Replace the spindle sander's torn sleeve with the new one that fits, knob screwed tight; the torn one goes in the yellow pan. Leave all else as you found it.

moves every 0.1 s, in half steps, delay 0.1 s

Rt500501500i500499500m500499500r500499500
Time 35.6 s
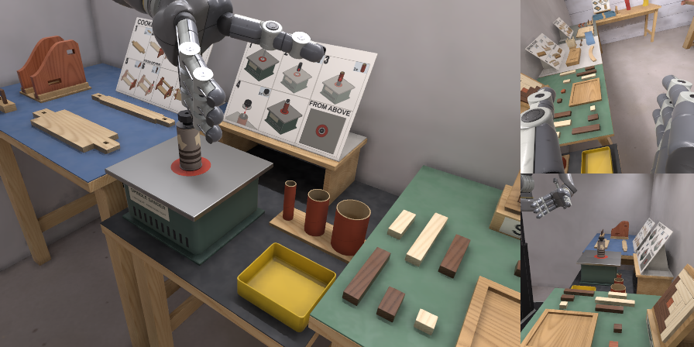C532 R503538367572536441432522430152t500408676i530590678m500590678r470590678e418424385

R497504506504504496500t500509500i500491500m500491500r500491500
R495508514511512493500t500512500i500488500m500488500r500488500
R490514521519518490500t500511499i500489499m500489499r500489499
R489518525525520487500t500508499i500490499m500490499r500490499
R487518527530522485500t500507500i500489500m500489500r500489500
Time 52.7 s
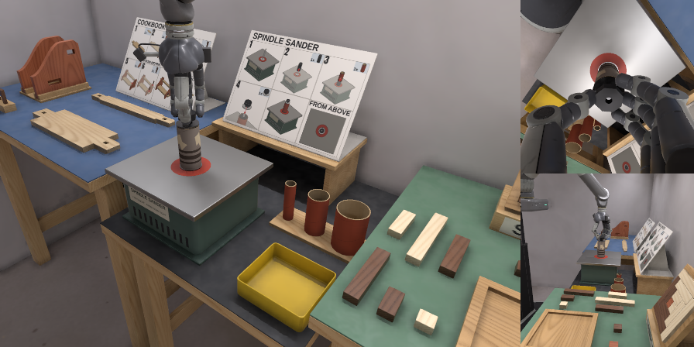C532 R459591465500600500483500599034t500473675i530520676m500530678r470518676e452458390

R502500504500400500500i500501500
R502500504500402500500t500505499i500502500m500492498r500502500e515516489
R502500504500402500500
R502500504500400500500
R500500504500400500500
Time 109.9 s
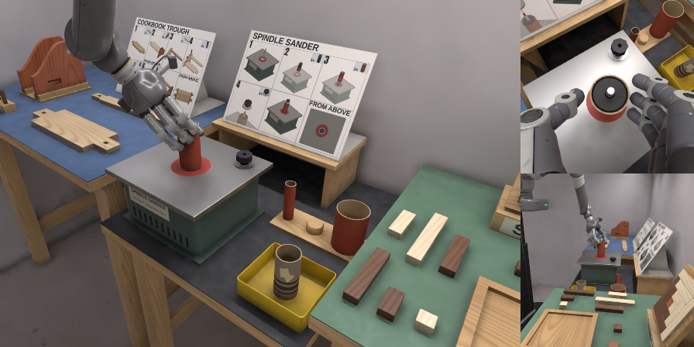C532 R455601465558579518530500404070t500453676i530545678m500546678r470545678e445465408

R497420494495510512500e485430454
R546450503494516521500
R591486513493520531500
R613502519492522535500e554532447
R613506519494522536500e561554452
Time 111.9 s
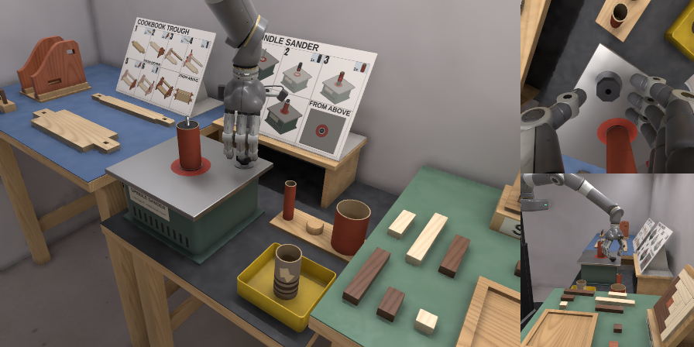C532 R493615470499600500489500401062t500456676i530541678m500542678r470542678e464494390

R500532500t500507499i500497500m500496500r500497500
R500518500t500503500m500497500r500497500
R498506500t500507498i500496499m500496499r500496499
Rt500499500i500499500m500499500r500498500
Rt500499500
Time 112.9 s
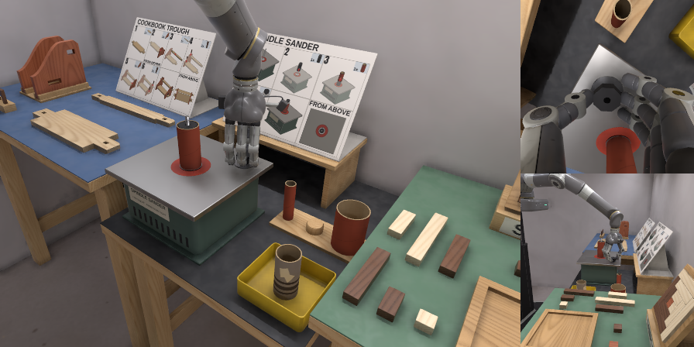C532 R493621470500600500490500401036t500469676i530528678m500529678r470527678e464499392

Rt500518494i500492498m500490497r500492498
R500496500t500525491i500487496m500486496r500487496
R500476500500492500500t500521492i500490497m500485495
R500454500500480500500t500518494i500493498m500479494r500493498
R500442500500452500500t500512497i500498500m500478495r500497500
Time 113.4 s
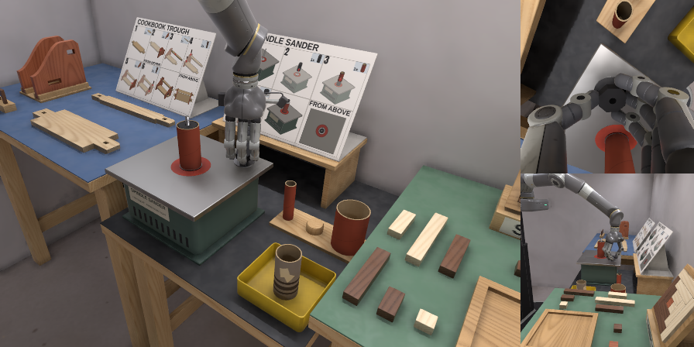C532 R493617470500600500494500400033t500479673i530518674m500535679r470517674e464498391

R500438500500422500500t500508498i500500501m500481496r500500501
R500436500500406500500t500506499i500503502m500482496r500502502e511492467
R500436500500400500500t500503500i500504502m500484497r500504502
R500436498500400500500t500501500i500505502m500486497r500505502
R498436500500400502500t500499500i500505501m500488497r500505501
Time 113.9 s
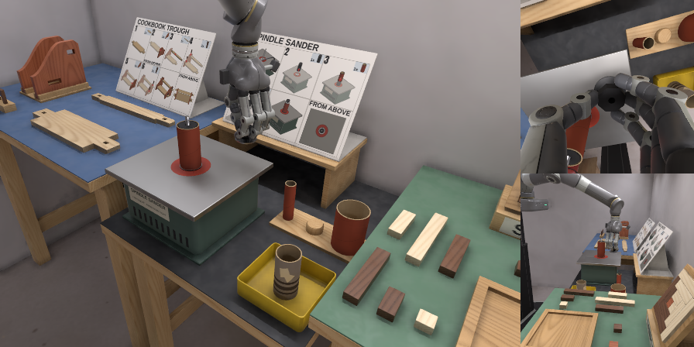C532 R494600470500600500567500426034t500476675i530519676m500533679r470518676e466493383

R496438500498400502500i500504501m500490498r500505501
R490444499498400500500t500500499i500504501m500492498r500504501e506502479
R480454498500400500500t500502500i500502501m500491498e508510477
R472464495500400500500t500505499i500499500m500490498r500499500
R461474492500400502500t500509498i500497499m500490497r500498499
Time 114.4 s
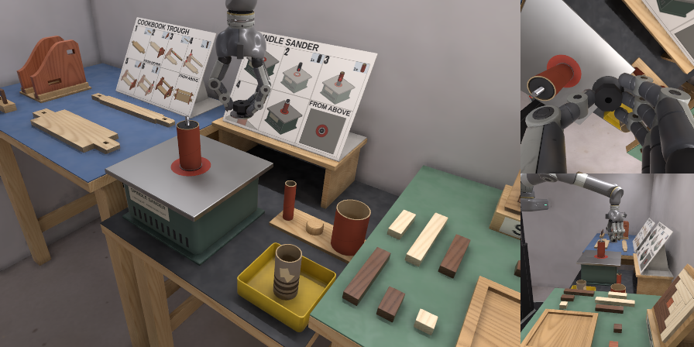C532 R490585469500600500599500513035t500471676i530525678m500529679r470524678e468492376

R450480493498400502500t500510497
R441490492498400500500m500490497r500498499e506522479
R435496491500400500500t500507498m500490498r500499500e508536481
R433500489500400502500t500506499m500490498e506534479
R431500489500402502500t500505499i500501501e505532486
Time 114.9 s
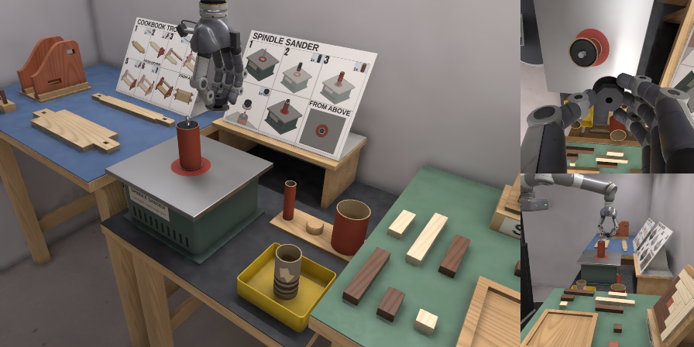C532 R475581467500600501546499589034t500473676i530522677m500530679r470521677e470497370

R429502489498402500500e503536490
R437504490498406500500t500504499m500491498r500501501e502536496
R454514493498422502500i500501500e500536498
R476518498500444502500t500503499m500492498r500502500e498534500
R490514499500470500500t500502499i500501500e500524500
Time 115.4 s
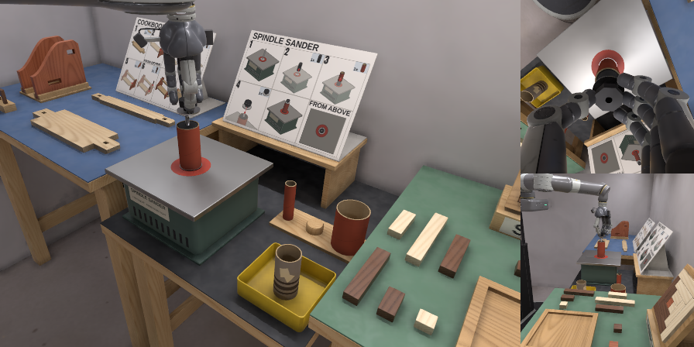C532 R460583465500600500465500594034t500472676i530523678m500530679r470522678e471507367

Ri500501500m500493498
Rt500503499m500492498
Rt500506499i500499500m500491498r500499500
R500502500t500509498i500498500m500490498r500498500
R500506500i500498499
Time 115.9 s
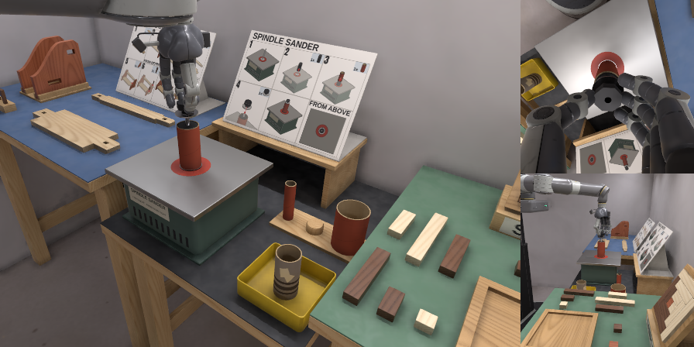C532 R459584465500600500457500590034t500471676i530524678m500529679r470523677e471510367

R502508502
R502508502t500506498m500491498
R500510500t500504499i500501501r500501501
R498512498t500502499i500502501m500492498
R498512500i500502501r500502500
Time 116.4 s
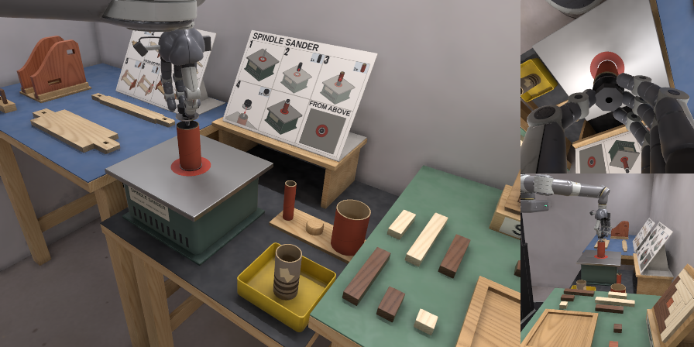C532 R459587465500600500457500591034t500472676i530523677m500530679r470522678e471511367

R500500500t500502499i500502500m500493498
Rt500502500
Rr500501500
hold
hold
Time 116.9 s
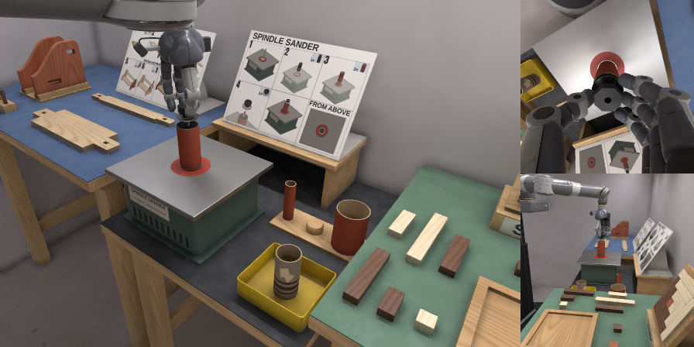C532 R459587465500600500457500591035t500470676i530525678m500529679r470524677e471511367

hold
Rt500505498i500499500
R500504500t500508498i500498500m500492498r500498500
R500508500t500510497i500497499m500491498
R500510500r500497500
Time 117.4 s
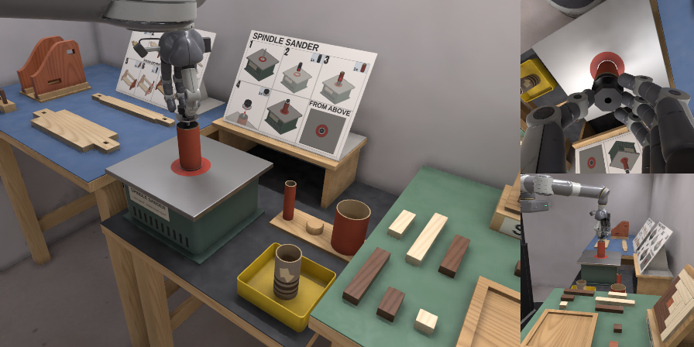C532 R459587465500600500457500591034t500471676i530524678m500529679r470523677e471511367

R500512500t500508498
R500512500t500507498m500491498r500499500
R500512500t500505499i500501501m500492498r500501500
R500510500
R500500500t500505499r500502500
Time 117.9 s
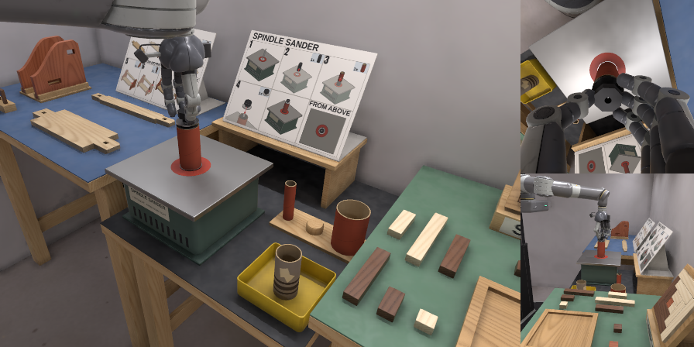C532 R459590465500600500457500590034t500471676i530523677m500529678r470521677e471513367

Ri500501500m500493499
hold
hold
hold
hold
R500502500500508500500
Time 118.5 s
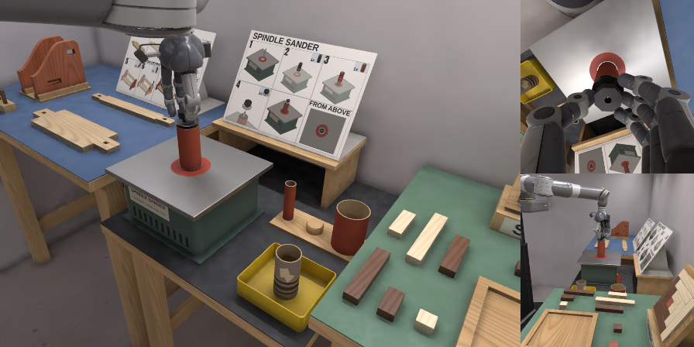C532 R459590465500600500457500590034t500471676i530524678m500529679r470523677e471513367

R498502500500522500500
R498502500500554500500
R498504500498586500500e501464508
R496502500498602502500
R498502500500604502500e497454510
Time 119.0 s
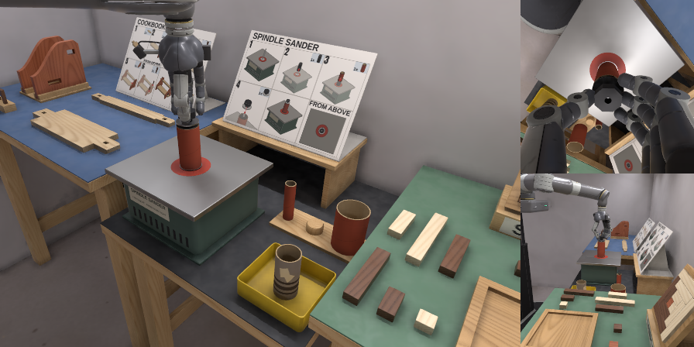C532 R459590465500600500505500600034t500471676i530524678m500529679r470523677e471507368

R498502500500604500500e497458506
R496502502500604500500
R498504502500604500500e493454513
R498502502500604500500
R498502502500604500500e488452515
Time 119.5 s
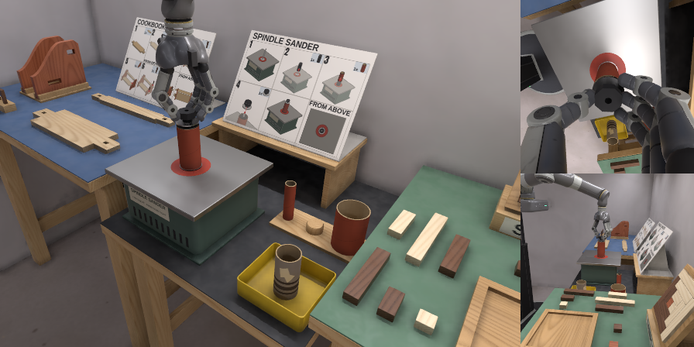C532 R458590465500600500587500550034t500472676i530524678m500529679r470523677e469494371

R498502502500604500500
R498502502500604502500e486456517
R500502502500604502500
R500502502500602500500e484460518
R500502502500604500500t500504499
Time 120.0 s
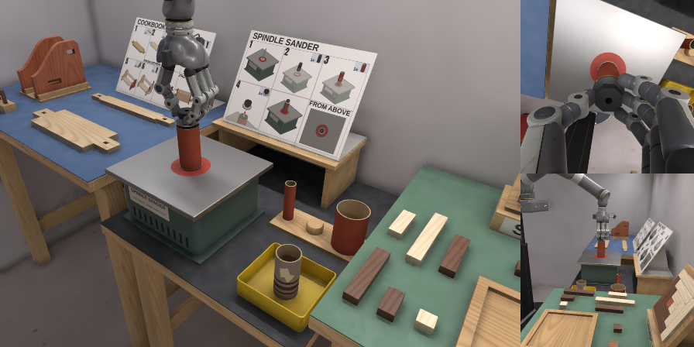C532 R458590465500600500589500455034t500472676i530524678m500530679r470523677e465481376

R500502502500604500500
R500502502500604500500m500493498e477460524
R500502502500604500500t500503499
R502502500500604500500
R500502500500602500500
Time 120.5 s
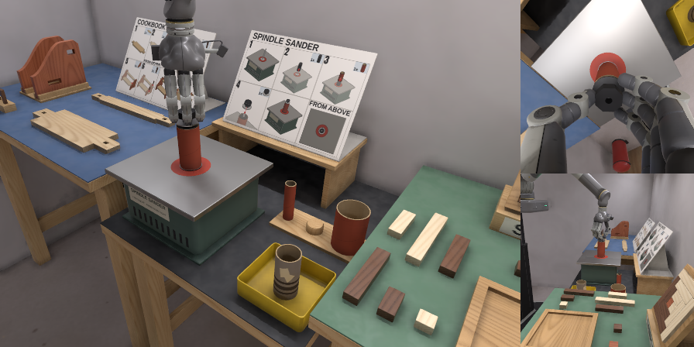C532 R459590466500600500511500401035t500472676i530524678m500530679r470523677e459469382

R500502502500602500500t500505499i500499500m500491499e473466525
R502502500500604500500t500507498m500491498r500499500
R502502500500604500500
R500502500500602500500
R500502500500602500500t500506499m500492499
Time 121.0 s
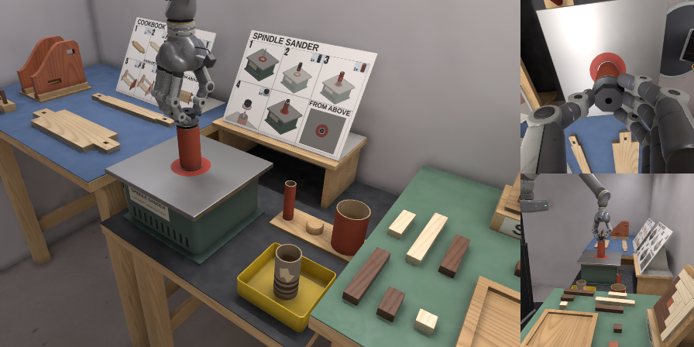C532 R459590466500600500423500437034t500472676i530523677m500530678r470522677e451458390

R500502500500604500500t500505499
R498502500498604500500
R498502500498604500500t500504499r500501500e467482529
R498502500500602500500i500501500m500493499
R498502498500602500500t500504499
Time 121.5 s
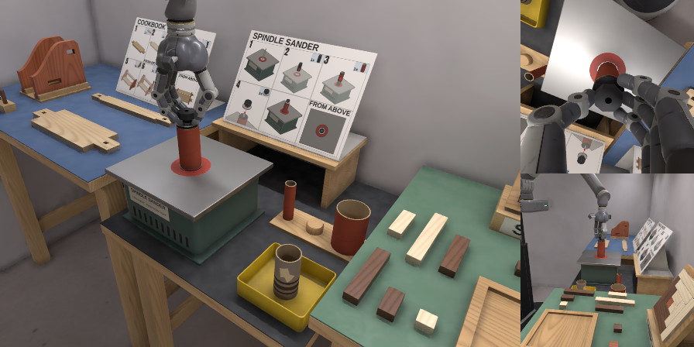C532 R459590465500600500405500531034t500471676i530523677m500529679r470522677e442451398

R498502500498596500500t500504499
R498502500498558500500
R500502500500520500500
Rt500505498m500493498
hold
